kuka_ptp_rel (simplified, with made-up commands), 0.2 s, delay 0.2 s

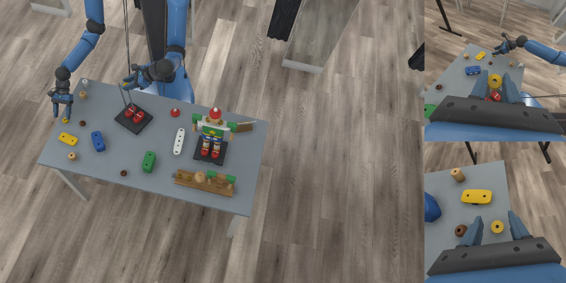R joints 11 9 80 16 -45 158, 643 -280 55, 72 6 -70, 8 -100 0, 55. L joints 8 22 112 60 -109 132, 547 95 355, 21 -80 -57, -97 -25 1, 33. Torso joints 665. Base. Camera 1364 632 1637, -44 -6 -89, -24 97 5

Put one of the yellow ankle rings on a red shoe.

L: PTP_REL {A1 -0.02, A2 -0.05, A3 0.02, A4 -0.02, A5 0.02, A6 -0.02}
L: GRIP(0.0)
